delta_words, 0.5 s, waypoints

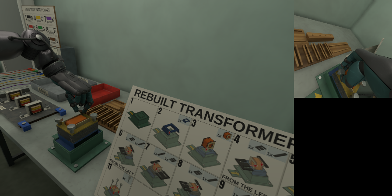R -209 269 459, 0 100 0, 100 0 -4, 9, tips 5 34 120, 24 57 122, 5 61 123, -8 28 66, -17 31 57. Base. Camera 402, 3 42 91, 100 -8 0

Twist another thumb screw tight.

R down 1 away 1 cw 10 close 9t522527487i497491497m500483492r500501497l500500500 B500500500
